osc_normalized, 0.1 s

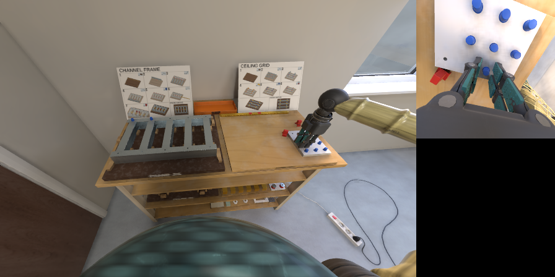R 597 -469 47, 0 0 -100, -100 -9 0, 25. Base. Head 0 46. Camera 131 -1 553, 70 0 -72, 0 -100 0

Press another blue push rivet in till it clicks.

[-0.005, -0.003, -0.004, 0.000, 0.000, 0.000, 0.99, 0.000, 0.000, 0.000, 0.000, 0.000]
